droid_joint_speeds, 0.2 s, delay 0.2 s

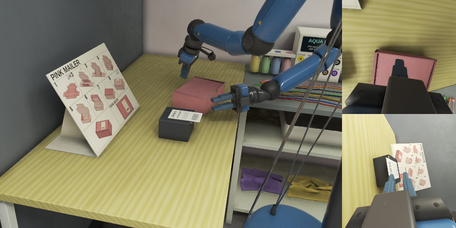R joints -50 -12 74 -2 19 -83, 368 128 118, 63 76 -15, 17 5 98, 22. L joints -25 23 69 1 -71 32, 597 -33 136, 31 -17 -93, 9 -97 21, 0. Torso joints 789. Base. Camera -101 1185 617, 48 -77 -43, -84 -54 3

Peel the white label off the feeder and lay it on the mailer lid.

[0.00, 0.00, 0.00, 0.01, 0.00, -0.01, 0.77, 0.00, 0.00, 0.00, 0.00, 0.00, 0.00, 1.00, 0.000, 0.000, 0.000, 0.00]
